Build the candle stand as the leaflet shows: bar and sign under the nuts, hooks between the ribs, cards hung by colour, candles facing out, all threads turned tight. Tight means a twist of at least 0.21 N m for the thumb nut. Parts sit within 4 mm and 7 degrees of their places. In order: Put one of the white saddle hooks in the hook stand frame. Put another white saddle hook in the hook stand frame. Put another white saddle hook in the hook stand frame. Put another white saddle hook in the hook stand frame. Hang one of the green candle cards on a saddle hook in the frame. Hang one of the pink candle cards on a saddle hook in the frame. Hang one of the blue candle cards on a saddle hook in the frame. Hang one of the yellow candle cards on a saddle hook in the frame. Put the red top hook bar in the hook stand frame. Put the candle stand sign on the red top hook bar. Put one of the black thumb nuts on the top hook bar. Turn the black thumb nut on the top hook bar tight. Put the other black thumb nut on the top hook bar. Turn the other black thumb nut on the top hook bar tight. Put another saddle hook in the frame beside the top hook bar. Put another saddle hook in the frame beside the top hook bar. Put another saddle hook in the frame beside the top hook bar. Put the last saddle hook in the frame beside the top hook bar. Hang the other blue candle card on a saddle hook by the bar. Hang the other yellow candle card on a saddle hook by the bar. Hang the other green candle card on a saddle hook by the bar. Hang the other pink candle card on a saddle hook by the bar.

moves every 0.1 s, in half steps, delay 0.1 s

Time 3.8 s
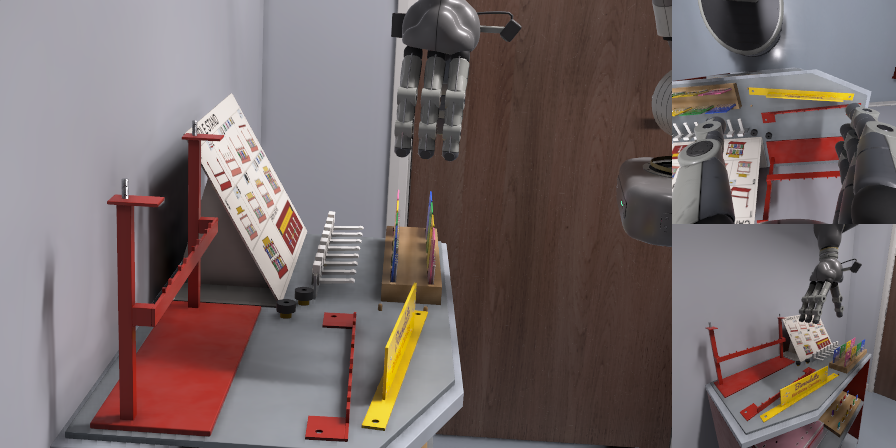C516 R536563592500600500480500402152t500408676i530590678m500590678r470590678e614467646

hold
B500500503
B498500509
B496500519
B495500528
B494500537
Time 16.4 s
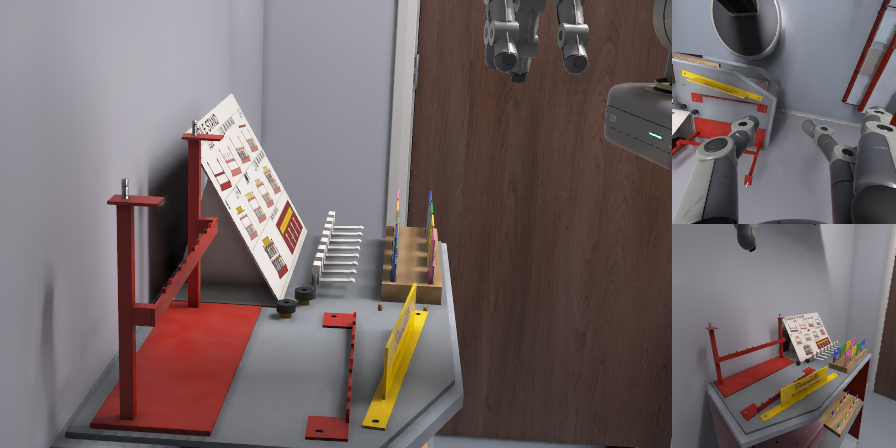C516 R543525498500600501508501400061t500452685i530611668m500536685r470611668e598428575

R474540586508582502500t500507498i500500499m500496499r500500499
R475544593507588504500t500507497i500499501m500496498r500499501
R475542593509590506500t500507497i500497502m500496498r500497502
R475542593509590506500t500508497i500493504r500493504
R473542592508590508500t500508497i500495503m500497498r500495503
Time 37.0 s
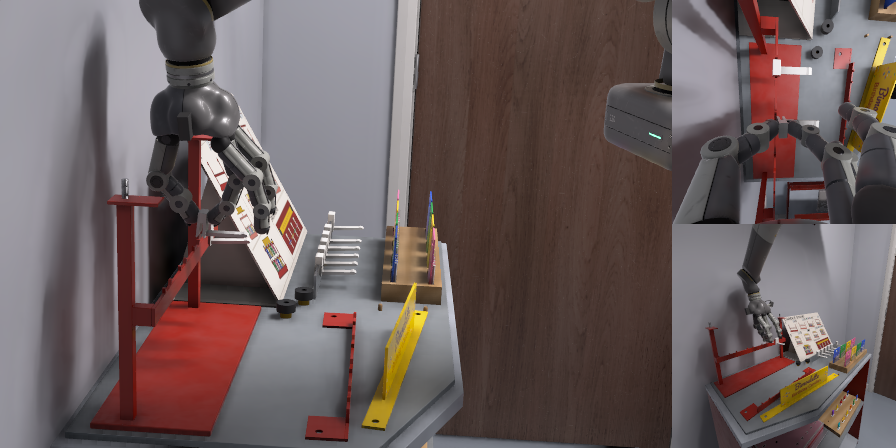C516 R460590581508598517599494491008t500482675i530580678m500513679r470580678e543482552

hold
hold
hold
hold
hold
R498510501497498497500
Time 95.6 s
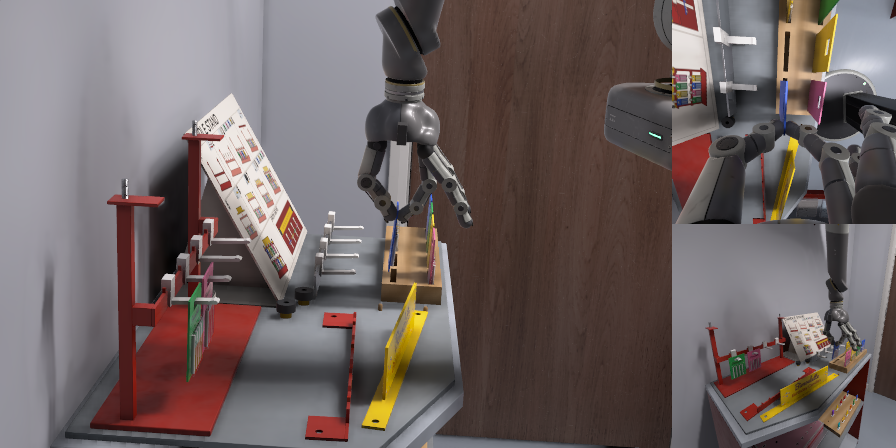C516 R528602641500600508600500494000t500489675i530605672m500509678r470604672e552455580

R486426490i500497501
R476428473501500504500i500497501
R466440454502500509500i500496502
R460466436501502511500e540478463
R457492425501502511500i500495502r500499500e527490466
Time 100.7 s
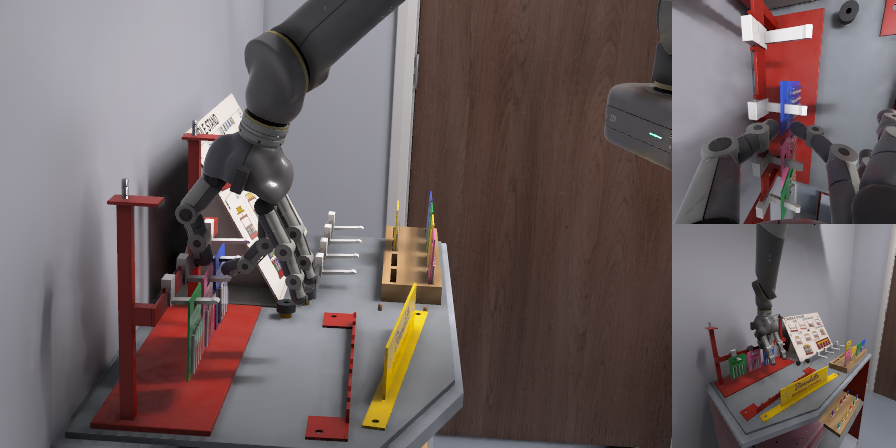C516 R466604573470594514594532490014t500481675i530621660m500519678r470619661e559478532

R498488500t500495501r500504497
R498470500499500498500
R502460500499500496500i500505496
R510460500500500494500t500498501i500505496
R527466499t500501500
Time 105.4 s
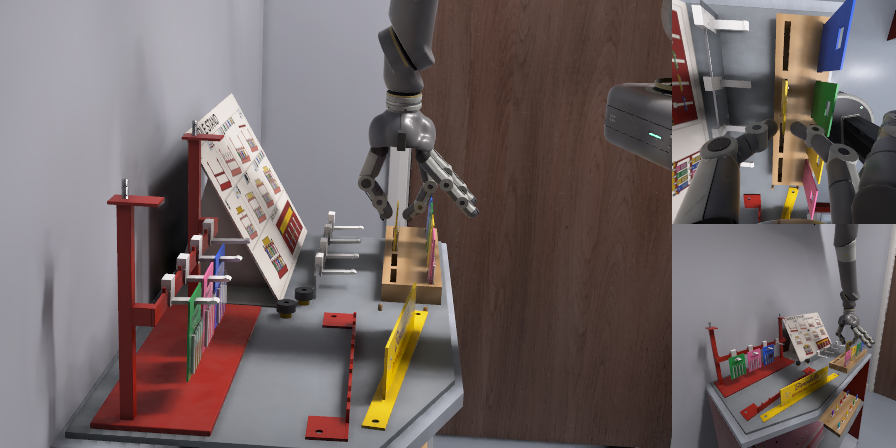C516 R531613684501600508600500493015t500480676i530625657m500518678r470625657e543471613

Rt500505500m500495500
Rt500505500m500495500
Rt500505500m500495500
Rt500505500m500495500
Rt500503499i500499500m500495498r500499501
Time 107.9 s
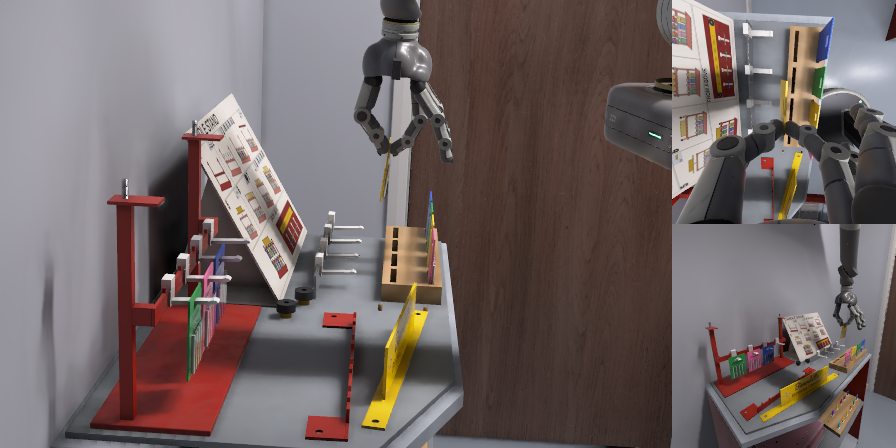C516 R525583674497600509600504493000t500489676i530595676m500509678r470595676e555452596

R458514403501502513500
R456518396501502513500
R456518394501502511500
R455518394499502512500
R454518396499500512500
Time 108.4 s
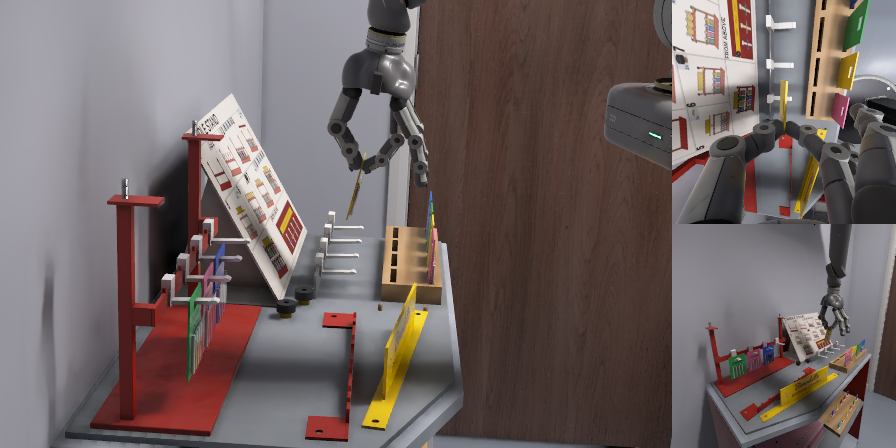C516 R513586647486598511598515491000t500489676i530595676m500509678r470595676e560447581

R455518400501500511500
R452520403501502511500
R451524407500502508500
R449524417499500506500
R445526422499500506500
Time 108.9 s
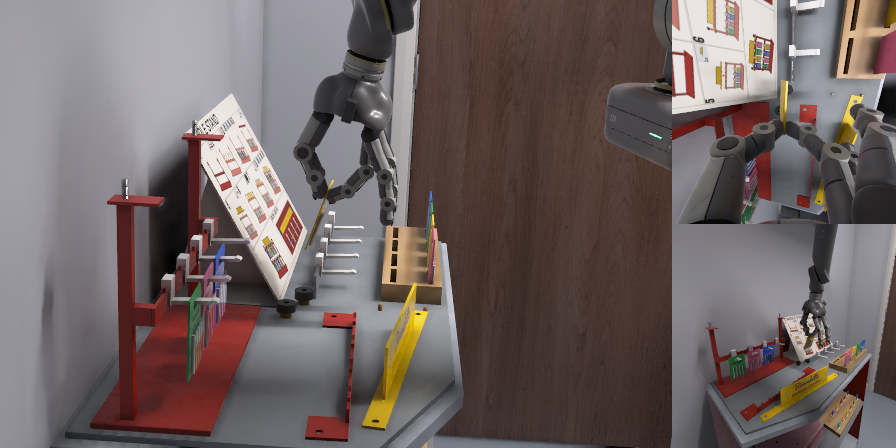C516 R501591622477597511597524490000t500489676i530595676m500509678r470595676e562449566

R444528426
R445528431501500504500
R446528435
R452524447
R462520462
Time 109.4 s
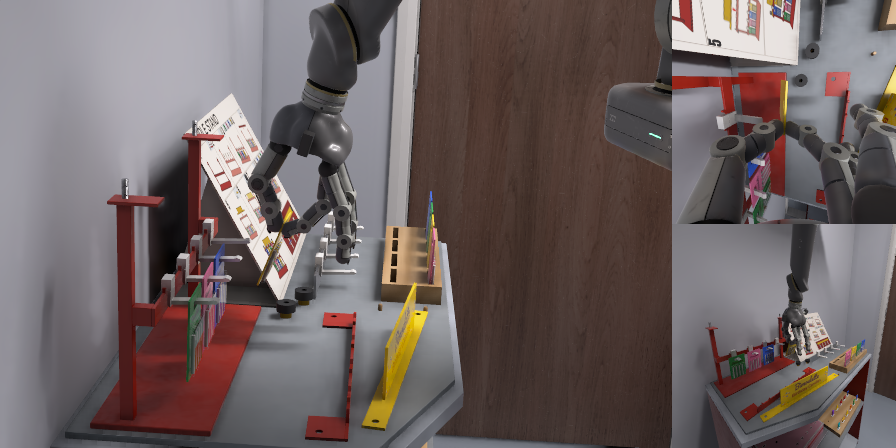C516 R485599599474596512596528489000t500489676i530595676m500509678r470595676e557460552

R479512478
R492504492
hold
hold
hold
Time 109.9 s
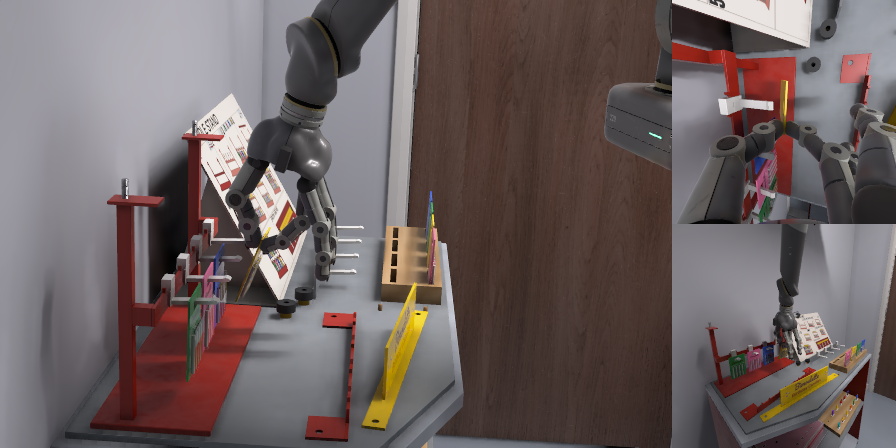C516 R479602593473596512595528490000t500489676i530595676m500509678r470595676e556466548

hold
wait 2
R489500501502500500500
R479500501503500503500
R473500501
R470500503
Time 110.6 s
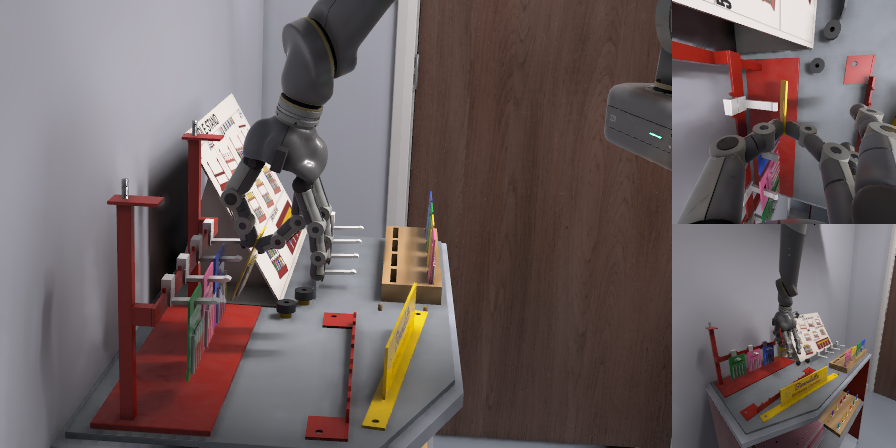C516 R477602594472595513595529490000t500489676i530595676m500509678r470595676e555467547

R470502503
R471504501
R475504502
R479504501
hold
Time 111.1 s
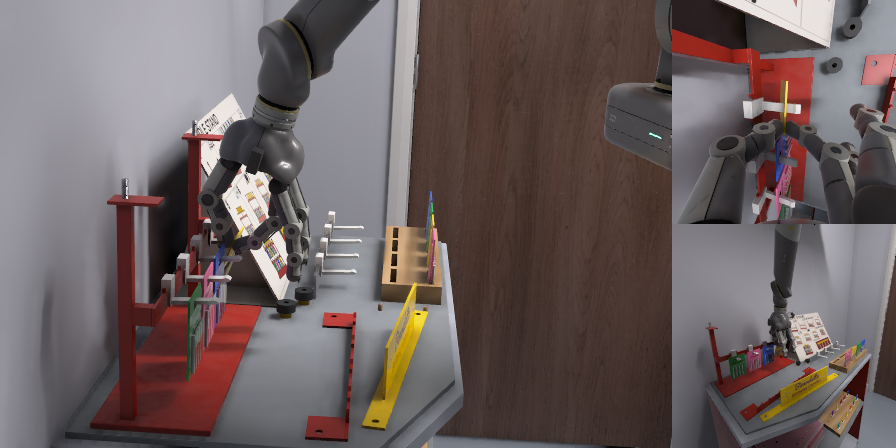C516 R469603594472595513595529490000t500489676i530595676m500509678r470595676e552472546

hold
R500498500
hold
hold
hold
R500500500501500502500t500505498m500492497
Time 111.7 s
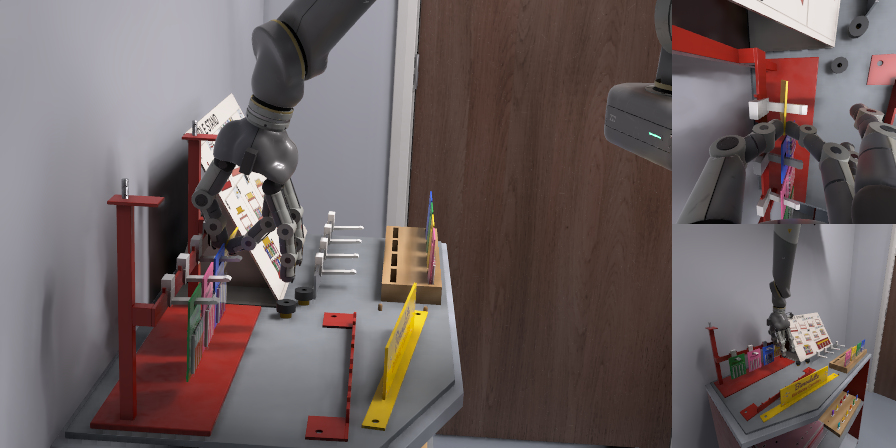C516 R467603594472595513595529490000t500489676i530595676m500509678r470595676e551473546

R502502500501500504500t500501500m500499500
R502502499501500504500t500498500m500501500
R502500500501500504500t500497500m500502500
Rt500496499m500503499
Rt500492499i500509496m500508499r500509496
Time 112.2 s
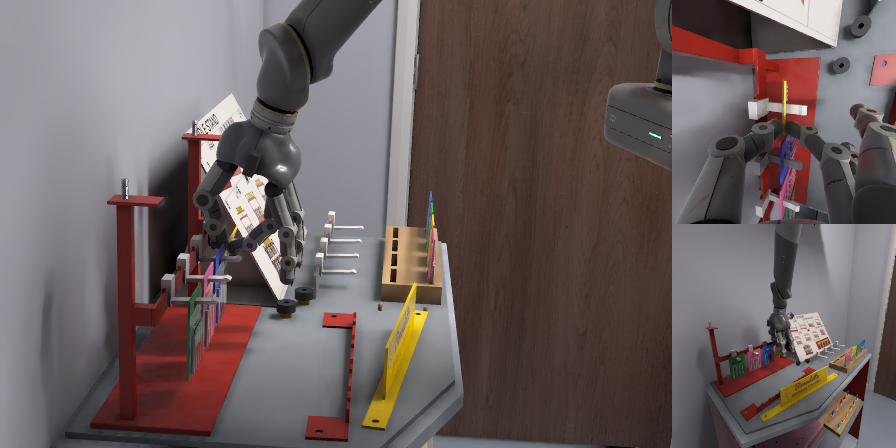C516 R468603594469594514594533490001t500487676i530595676m500511678r470595676e552472547

Rt500493500i500518490m500507500r500519490
Ri500519489r500520489
Ri500516489r500517488
Ri500514490r500512491
Ri500510492r500509493
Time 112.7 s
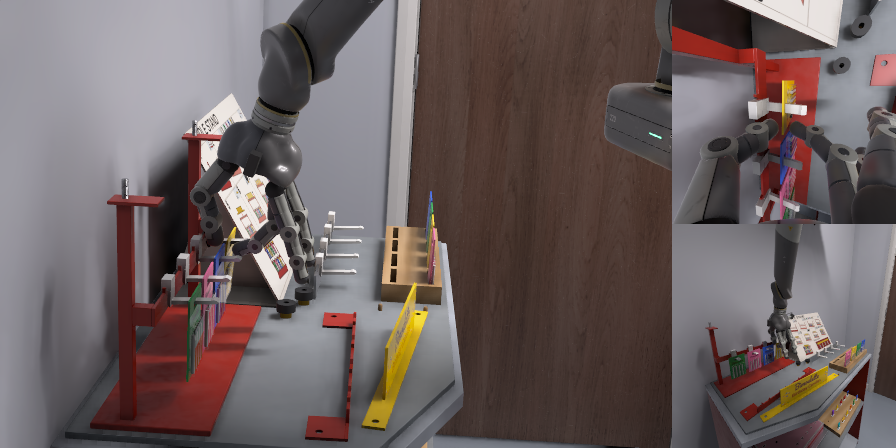C516 R468603594469594514594533490015t500480676i530614666m500518678r470615665e552472547

Rr500506495
Ri500503497
R500492500t500498501r500502498
R498478500499500498500
R500466500499500496500
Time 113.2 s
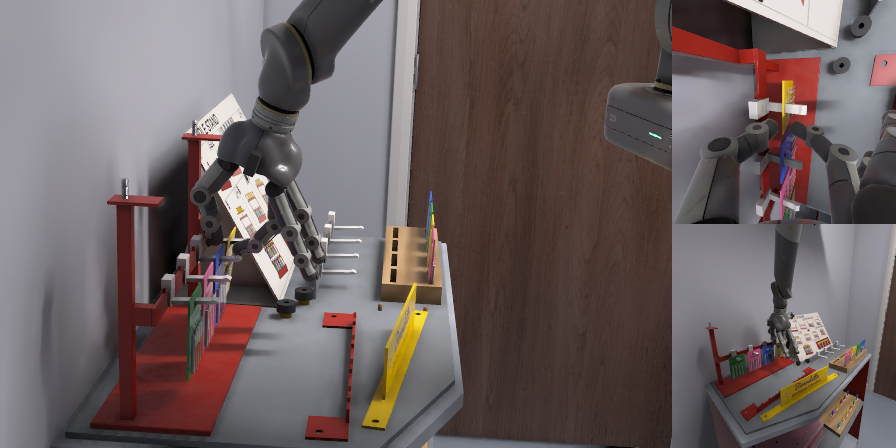C516 R468603594468594514594533490015t500480676i530624658m500518678r470622659e552471547

R506464500500500494500r500503497
R517470498t500500499
R532480498
R552486497t500501500e530460503
R575484496e542448506
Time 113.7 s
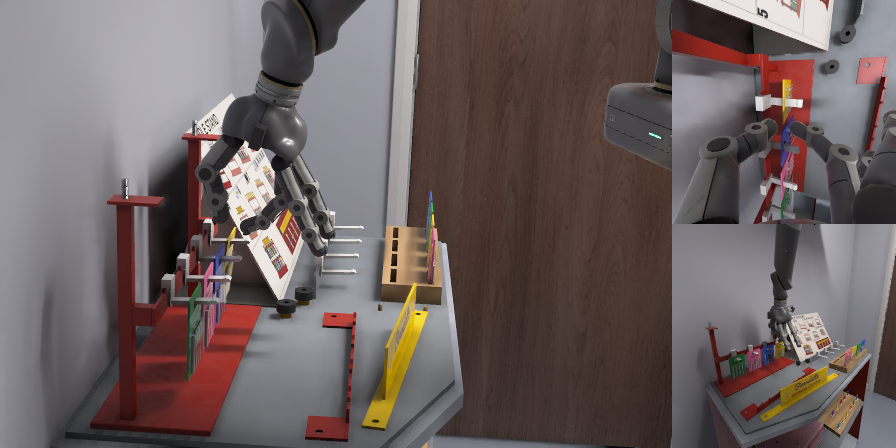C516 R470595594472595513595530490016t500479676i530624657m500518678r470622659e557466545

R588482495e552442507
R590482494e553444509
R578486495
R554492497
R529496499
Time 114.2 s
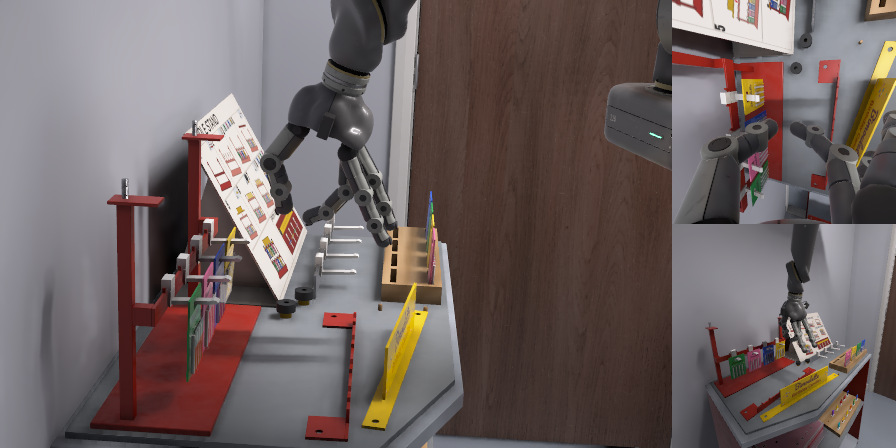C516 R493590592471595513595530490016t500480676i530624657m500518678r470622659e570451548

R510498500
hold
hold
hold
hold
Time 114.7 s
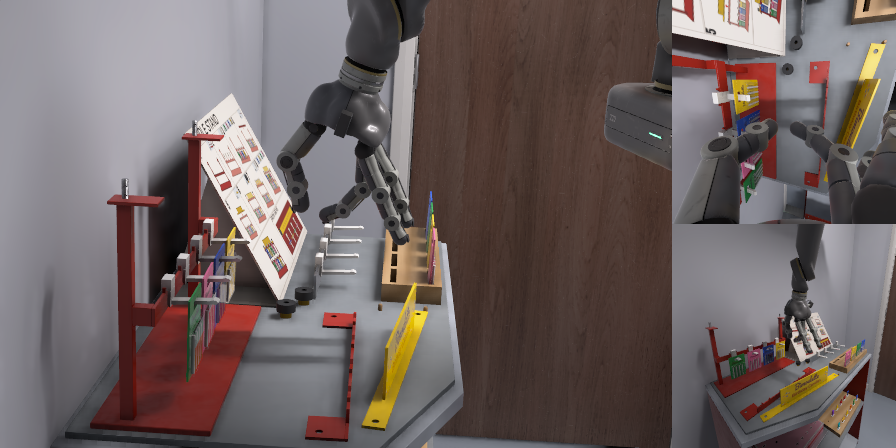C516 R497589592472595513595530490016t500480676i530624657m500518678r470622659e572449549

hold
hold
hold
Rt500496501i500499501m500504501r500502498
Rt500479506i500491507m500521505r500496503
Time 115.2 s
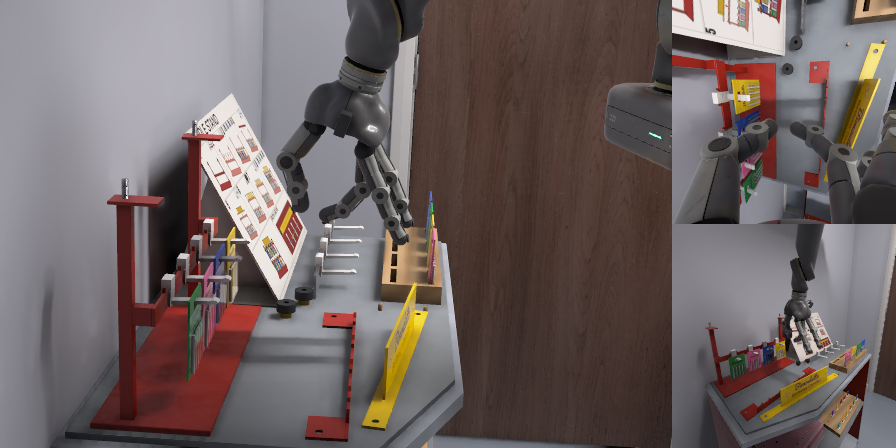C516 R497589592472595513595530490016t500480676i530624657m500518678r470622659e572449549

Rt500458507i500479515m500543506r500483512
Rt500437501i500475517m500554503r500474516
Rt500444495i500475514m500546498r500478512
Rt500466493m500533493r500489504
Rt500481493i500490504m500519494r500499499
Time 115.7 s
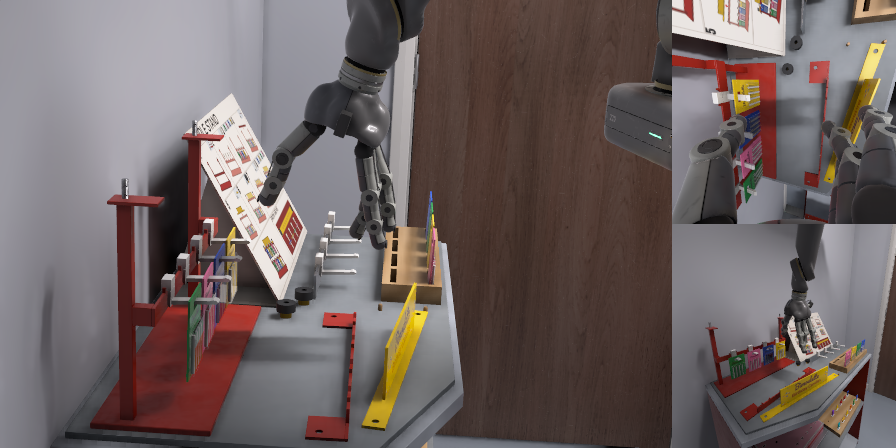C516 R497589592472595513595530490123t500425682i530600674m500572684r470594678e572449549

Rr500502498
Rr500501499
Rt500494496i500499500m500500499r500504497
Rt500509503i500487504m500487504r500489504
Rt500519507r500487504
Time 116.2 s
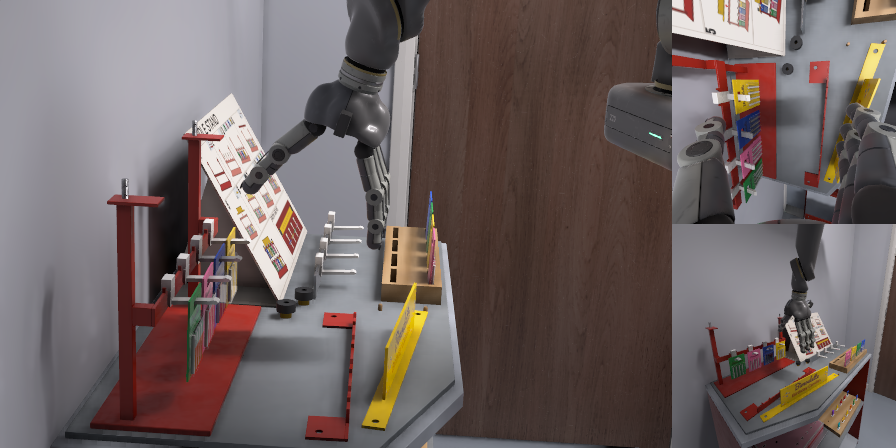C516 R497589592472595513595530490152t500407676i530590678m500590678r470592678e572449549

Ri500487504m500487504
Rt500519506i500487503m500487503r500487504
Rt500520505i500487503m500487503r500487503
Rt500518504i500487502m500487502r500487503
Rt500515503i500487502m500487502r500487503
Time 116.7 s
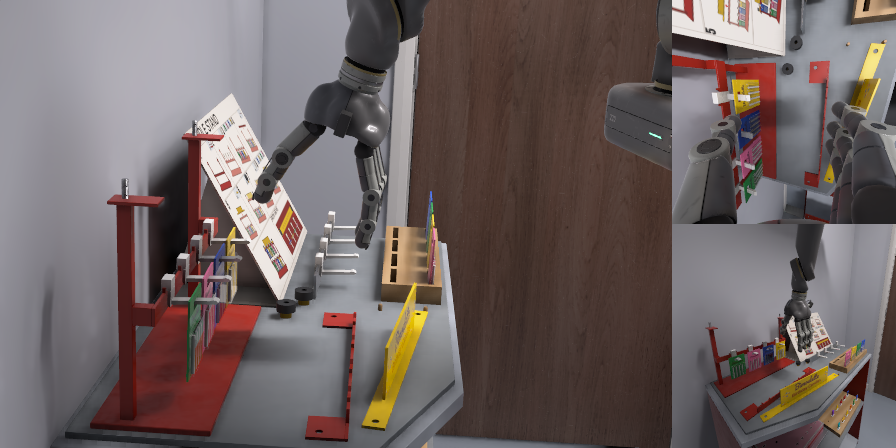C516 R497589592472595513595530490123t500427683i530573683m500572683r470577683e572449549

Rt500511501i500487501m500487501r500487502
Ri500487501m500487501r500487501
Rt500506500i500487501m500487501r500487501
Rt500506500i500487500m500487500r500487501
Rt500507499i500487499m500487499r500487500
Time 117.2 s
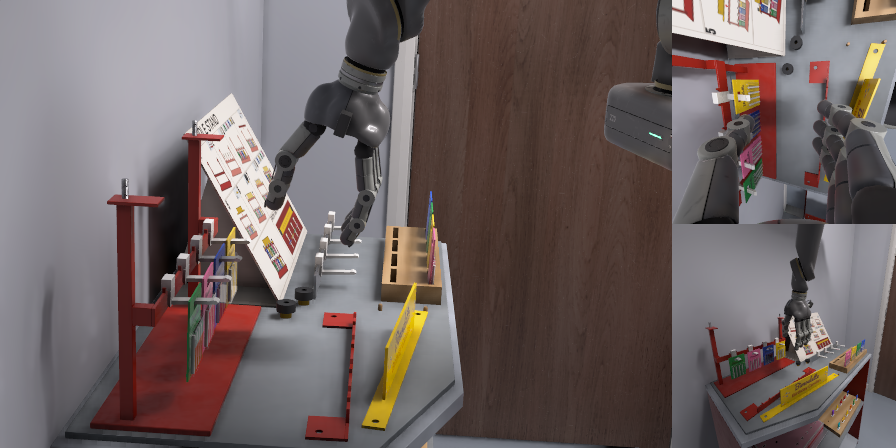C516 R497589592472595513595530490083t500445686i530552685m500551686r470555686e572449549

R502502499500494498500t500495494i500507495m500510495r500514494
R503502495504484493500t500525492i500480496m500481495r500476492
R504504491507468487500t500525493i500478495m500480495r500475493
R505508487511450482500t500524495i500476496m500475496r500471495
R508510485512440478500t500515496m500487497
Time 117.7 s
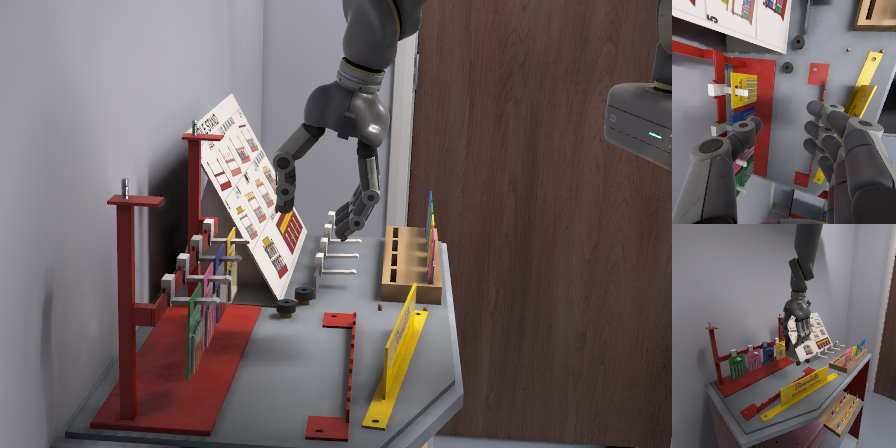C516 R498590591475596512597525504047t500463680i530532681m500533681r470533681e572450549

R508510484510436478500t500508497
R508510484508434477500m500498499r500498499
R508510484505434479500
R508512484503434478500i500499500
R509510482501434478500
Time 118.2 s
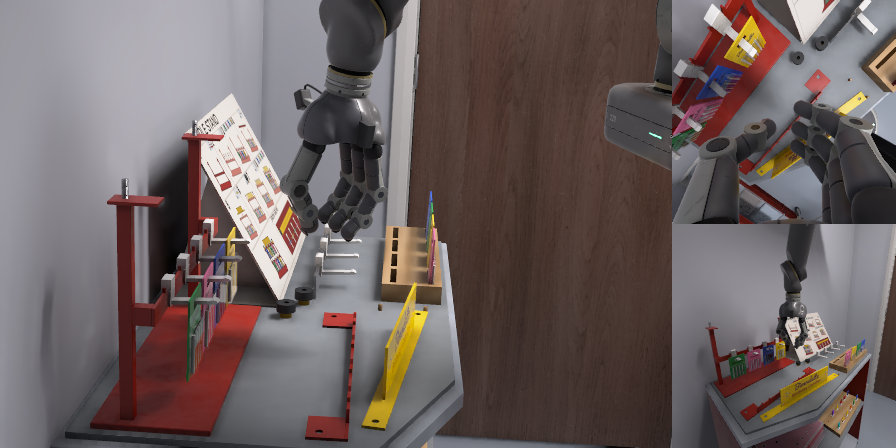C516 R501593587488599510579503561020t500477676i530521678m500520678r470521678e568451552

R509510482499434479500
R508510484499432481500
R506510483497432481500
R508512484493434480500
R508512484491434479500
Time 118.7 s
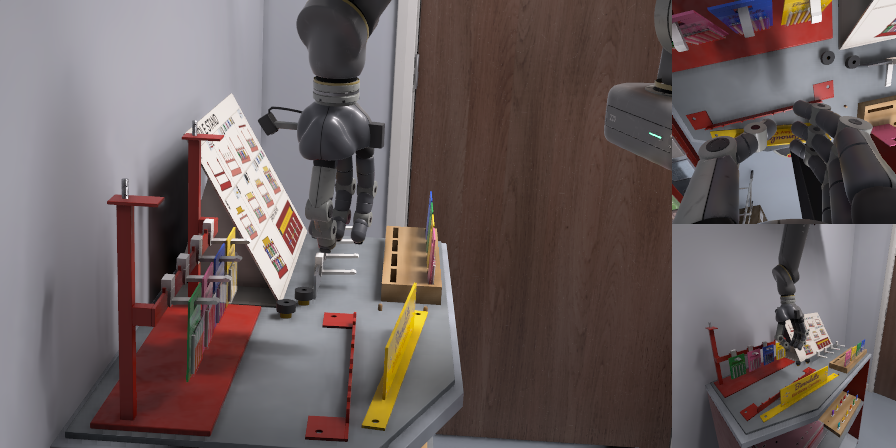C516 R503596582503600507524492597019t500478676i530520678m500520678r470520678e563452558

R508510484490432481500
R509510482488432483500
R508510484486434482500
R506510483484434482500
R508512484482434483500
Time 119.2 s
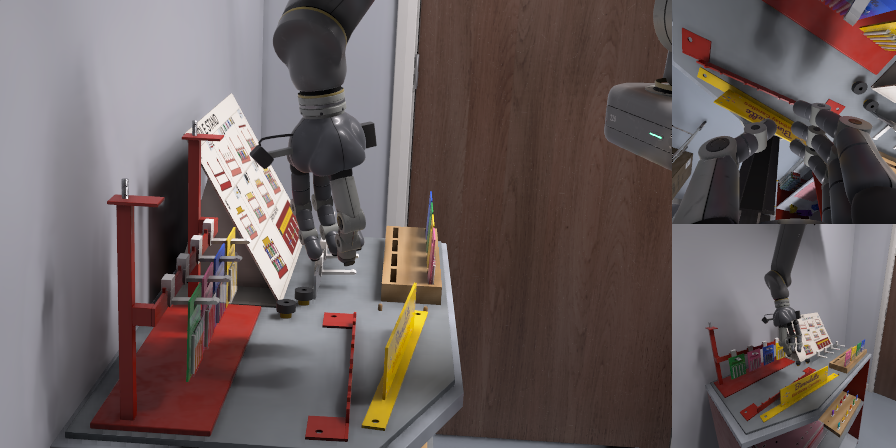C516 R506599577518598504460503592019t500478676i530520678m500520678r470520678e556455565

R508512484479434484500
R508510484477434484500
R508512484475436483500
R508512484475436485500
R508512485476442488500
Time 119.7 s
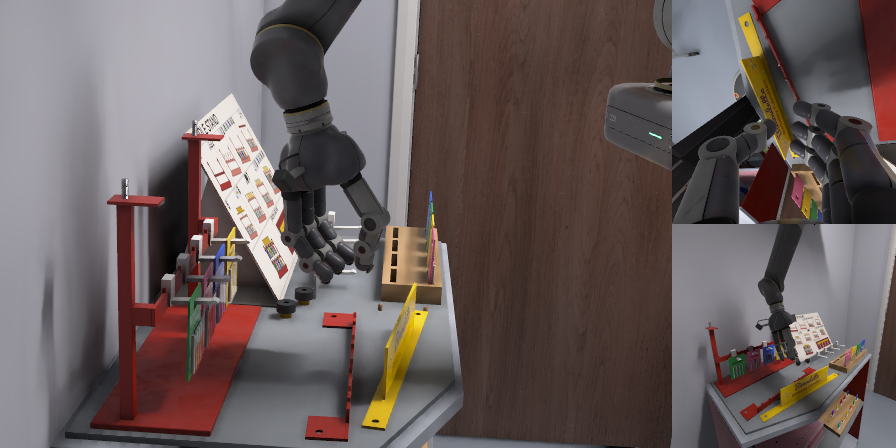C516 R508602572530595501419525552019t500478676i530520678m500520678r470520678e549460573

R505510487480456489500
R504520491484468492500
R503536495489480495500
R502556499495490497500
R500572498498496500500
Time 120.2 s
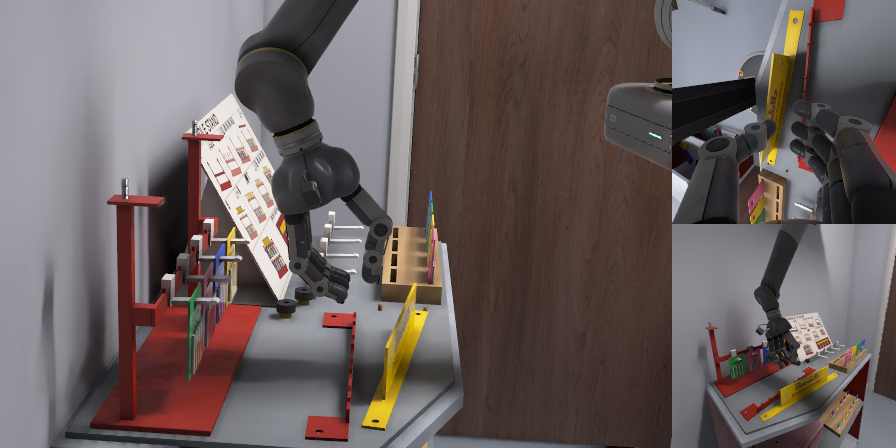C516 R510608569540591499409540506019t500478676i530520678m500520678r470520678e543467578

R500572500
R500558500
R502536500
hold
hold
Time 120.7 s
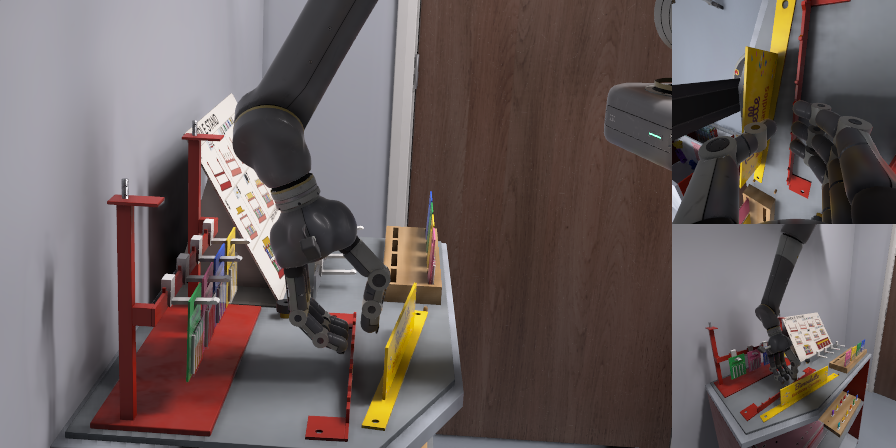C516 R510623569541591499409541504019t500478676i530520678m500520678r470520678e536479577

hold
hold
hold
R496516499
R494534499
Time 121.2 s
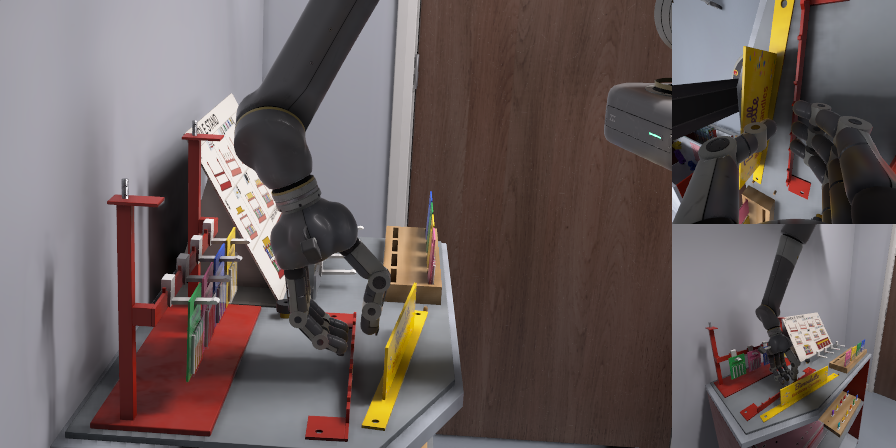C516 R510624569541591498409541504019t500478676i530520678m500520678r470520678e537479578

R496540499
R500536500
R502520500
hold
R500500500
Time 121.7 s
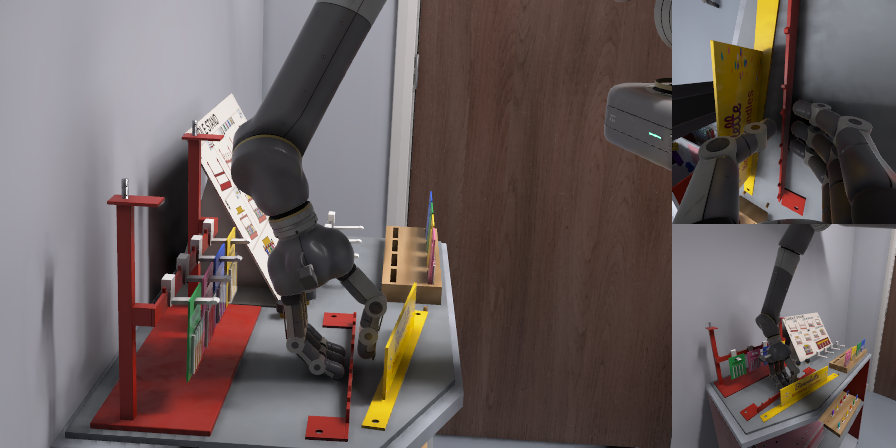C516 R510633568541591499409541504019t500478676i530520678m500520678r470520678e534486577

hold
Rt500505500i500495500m500496500r500496500
Rm500495500
Rt500505500i500494500m500495500r500496500
Rt500505500i500494500m500495500r500495500
Rt500505500i500494500m500495500
Rt500505500i500494500m500495500r500495500
